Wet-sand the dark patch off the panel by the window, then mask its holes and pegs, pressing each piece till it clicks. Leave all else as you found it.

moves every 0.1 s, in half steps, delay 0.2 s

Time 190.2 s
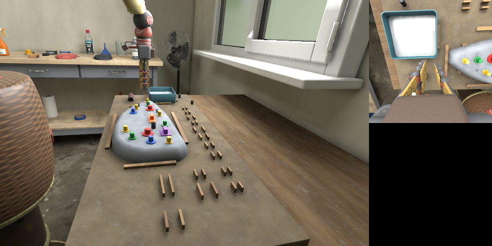C523 R453554490499600500524500403023e410411428

R560496501
R593496503
R610498506
R622498505
R624498504
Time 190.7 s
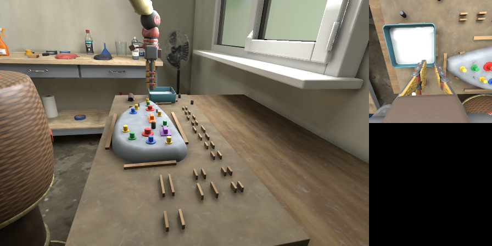C523 R466554491499600500524500403023e419416429

R624500504
R622504505
R614516505
R599528504
R566538501
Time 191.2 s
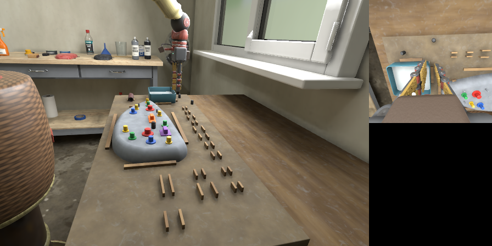C523 R498555493498600500524500403023e436432431

R537536500
R512522499
hold
hold
hold
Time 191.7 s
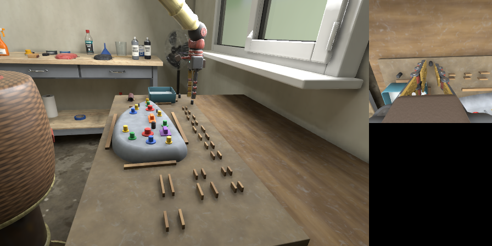C523 R510564494498600500524500403023e442443432

hold
R501506496
R501514496
R501520494
R499518496500500500477
